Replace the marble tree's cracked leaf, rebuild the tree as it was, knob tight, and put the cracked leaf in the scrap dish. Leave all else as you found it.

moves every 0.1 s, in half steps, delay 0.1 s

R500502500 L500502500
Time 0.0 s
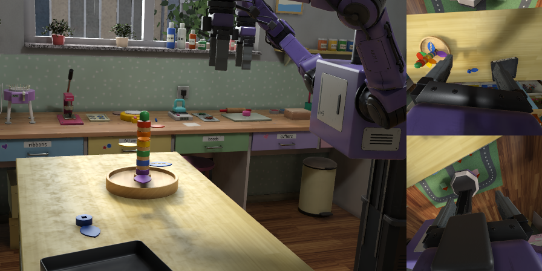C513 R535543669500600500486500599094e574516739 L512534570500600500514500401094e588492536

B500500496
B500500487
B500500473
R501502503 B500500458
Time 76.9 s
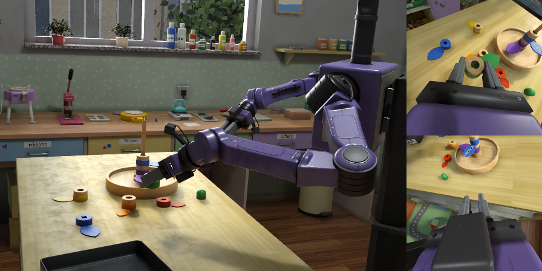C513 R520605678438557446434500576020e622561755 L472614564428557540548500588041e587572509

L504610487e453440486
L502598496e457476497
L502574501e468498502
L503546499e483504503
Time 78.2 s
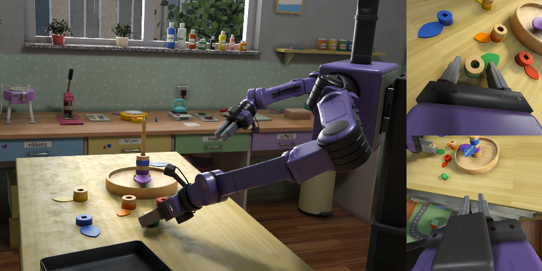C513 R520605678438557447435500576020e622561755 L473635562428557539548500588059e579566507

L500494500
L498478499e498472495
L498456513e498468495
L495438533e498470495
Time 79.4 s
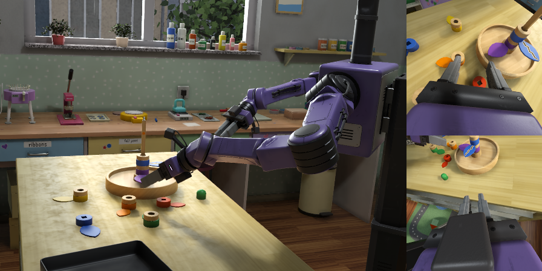C513 R520605678438558447435500576020e622561755 L469618600428557540548500588059e558567513

L491482587e362338568
L492486581e380352586
L493486599
L493484619
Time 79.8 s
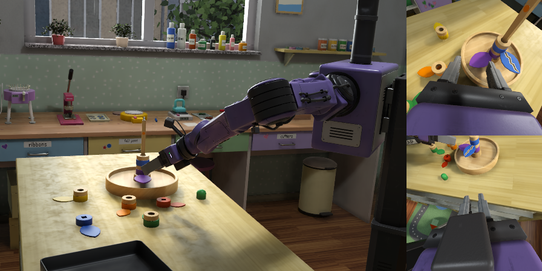C513 R520605678438557447435500576020e622561755 L467615613428557538547501588059e537543526

L493486610
L494488589
L499494551
L500496522500502500500
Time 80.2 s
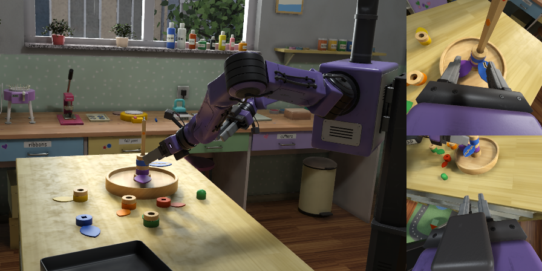C513 R520606678438557447435500576020e622561755 L466612629428558539547500588059e526534541

hold
hold
hold
hold
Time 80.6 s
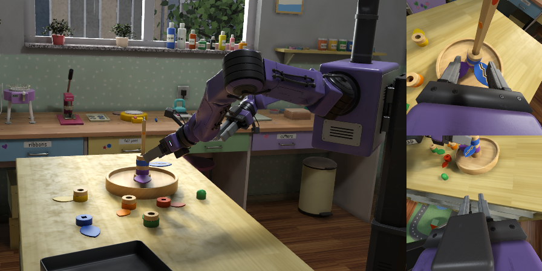C513 R520605678438558447435500576020e622561755 L466612630428558539548500588059e526534542

hold
hold
hold
hold
L490506506
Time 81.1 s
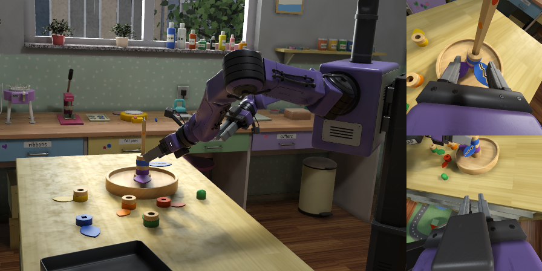C513 R520605678438557447435500576020e622561755 L466612630428558539548500588059e526534542

L479512512
L463518520
L453522524
L457522524
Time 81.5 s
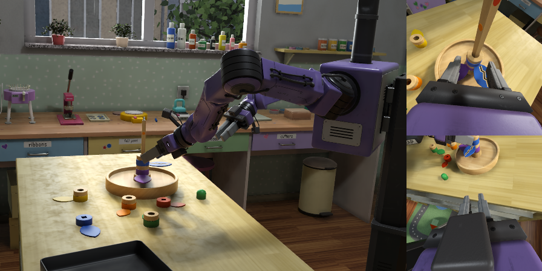C513 R520605678438558447435500576020e622561755 L463614632428558539548500588059e523534547

L466516519
hold
L493504505
hold
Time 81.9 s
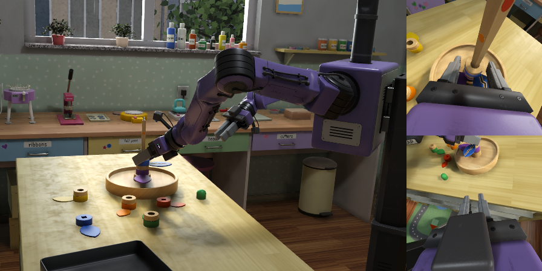C513 R520605678438558447435500576020e622561755 L457616635428558539548500588059e521535551

hold
hold
L500502500500500500495
hold
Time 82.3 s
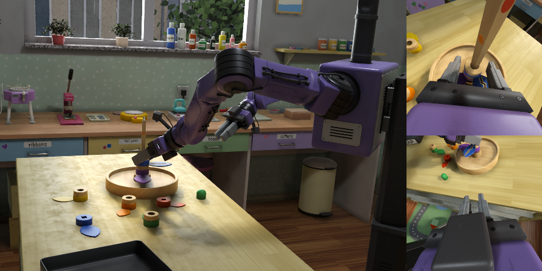C513 R520605678438557447435500576020e622561755 L457616635428558539548500588055e521535551

L500502500500500500495
hold
L500502500500500500495
hold
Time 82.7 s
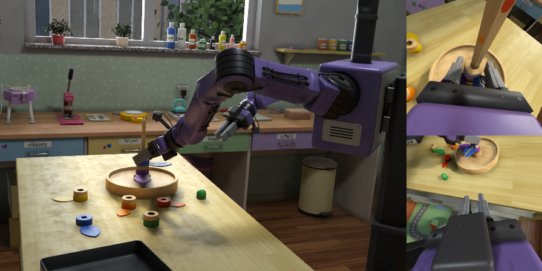C513 R520605678438557447435500576020e622561755 L457616635428558539548500588045e521535551

L500502500500500500495
hold
L500502500500500500495
hold
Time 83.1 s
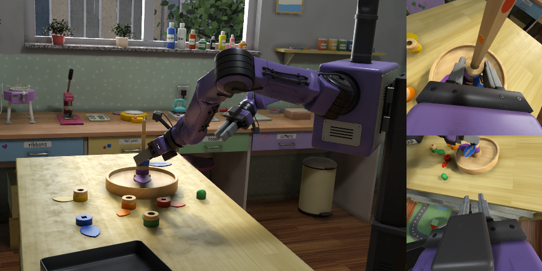C513 R520605678438557447435500576020e622561755 L457616635428558539548500588041e521535551

L500502500500500500495
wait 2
L500490500
L501476498
L500448500
L501424498e523458480
L500400500
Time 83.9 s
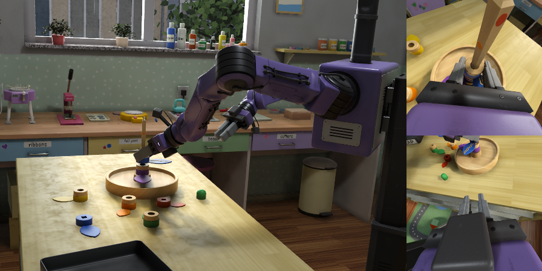C513 R520605678438558447435500576020e622561755 L457611635428558539548500588041e523531549

L500388500
L502382501
L502380501
L502384501e544432493
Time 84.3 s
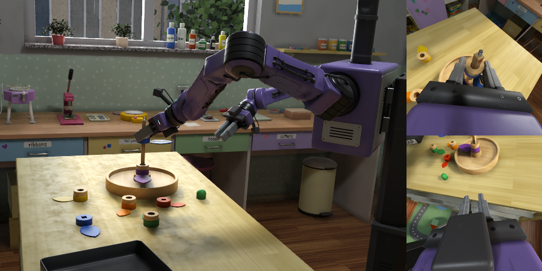C513 R520605678438557446434500576020e622561755 L457593635428558540548500588041e529520547

L501394498
L508422488500502500500
L514456476
L530506452500506500500
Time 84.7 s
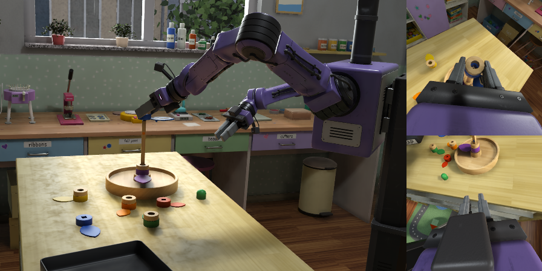C513 R520605678438557446434500576020e622561755 L458576634429558540549500587041e536512544

L541542435500510500500
L540556437500510500500
L533548452500510500500
L524538465500506500500
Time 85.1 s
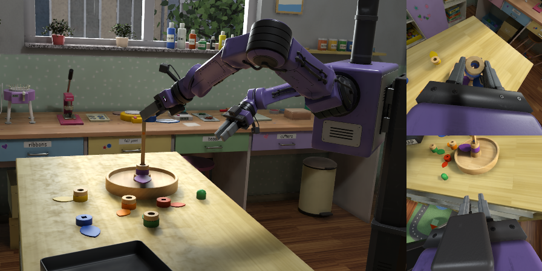C513 R520605678438557446434500576020e622561755 L464581624430557543553500585041e540520531

L523532471500506500500
L519530469e521576448
L519530469500504500500e528646429
L518530473500504500500e534726434
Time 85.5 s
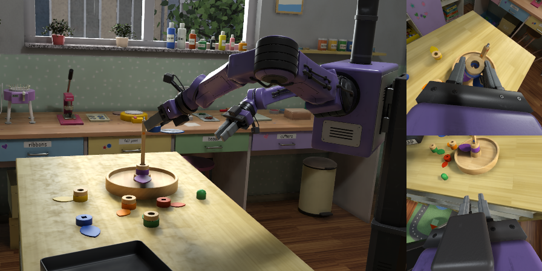C513 R520605678438557446435500576020e622561755 L467586619432557545555500583041e544532523

L520530477500506500500e546770460
L520528478500506500500e551726487
L519528476e554656500
L518528473500504500500e548588501
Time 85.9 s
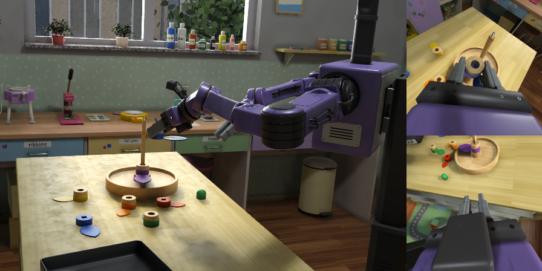C513 R520605678438558447435500576020e622561755 L470590615433557548558500581041e551570518

L518526473e544552497
L518528473500504500500e544536493
L524536465500506500500
L536556444500510500500
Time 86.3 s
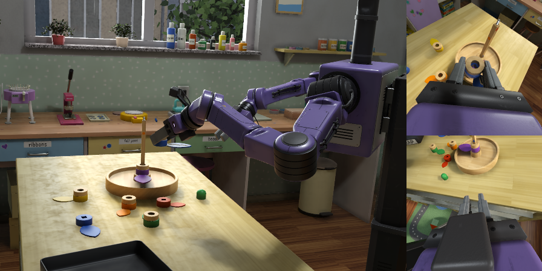C513 R520605678438557446435500576020e622561755 L473594611434557549560500580041e559578517

L551574425500512500500e627560491
L560586409500514500500e645538487
L556580414500512500500e623498480
L543562432498510499500e583468476
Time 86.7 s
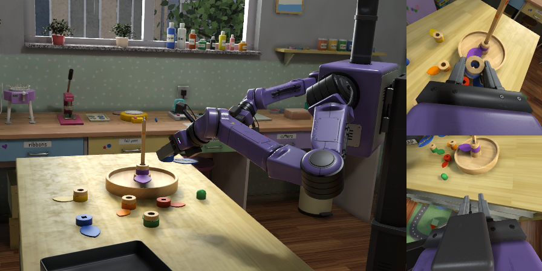C513 R520605678438557446434500576020e622561755 L481606599438557554565500576041e581585514

L528546447e539418461
L519534461498506499500e498372454
L518530469e474336454
L520528474500506500500e462334468
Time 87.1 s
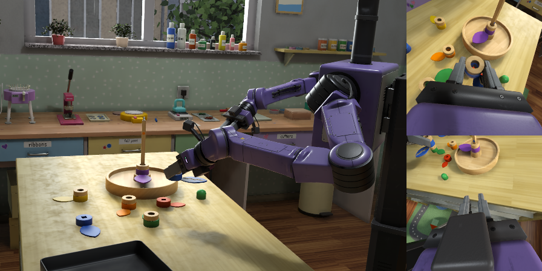C513 R520605678438557446434500576020e622561755 L486613590440558556568500573041e584568508

Re500498500 L521530479500506500500e453348488
L523534476500506500500e453364501
L525538472500506500500
L528542467501508498500
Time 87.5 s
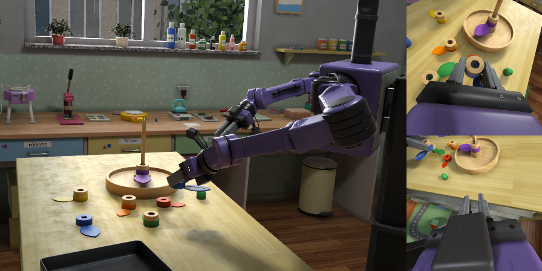C513 R520605678438557447435500576020e622561755 L489617585442557557570501571041e577545506

L527542462501508498500
L528546460501508498500e471444514
L530562461500506500500
L527576462500506500500
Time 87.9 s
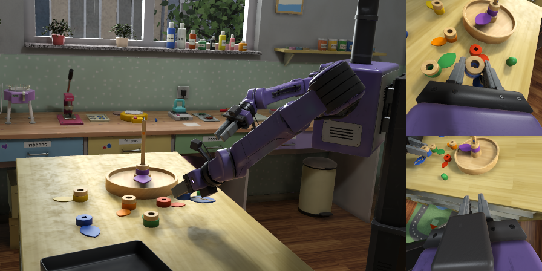C513 R520605678438557447435500576020e622561755 L493624580445557560573500568041e571535509

L522572473e494534495
L512556486e493532496
L504532496498502499500e499522497
hold
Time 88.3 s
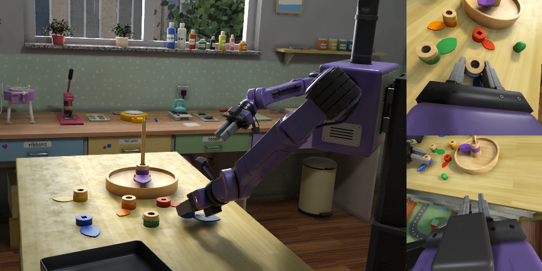C513 R520605678438558447435500576020e622561755 L496634575446557562575500566041e570541508

L502506501
hold
hold
L502504501500500500519
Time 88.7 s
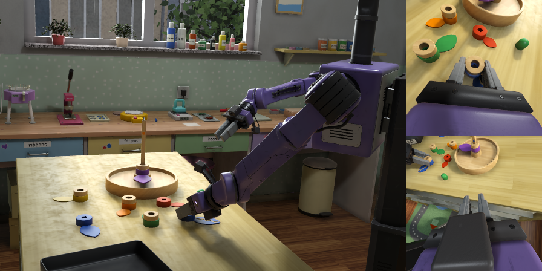C513 R520605678438557447435500576020e622561755 L496635575446557562575500566041e570541508

hold
hold
L500492500
L500474500
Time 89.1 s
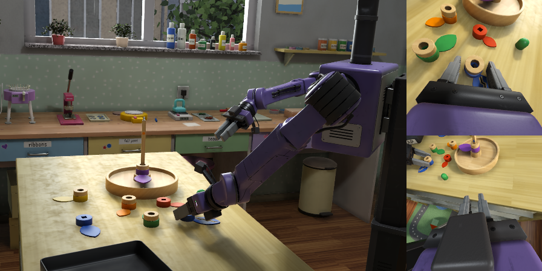C513 R520605678438557447435500576020e622561755 L497635575446557562575500566060e571541508

L487456496500496500500
L464442491500490500500
L427450480500478500500
L390466470500468500500
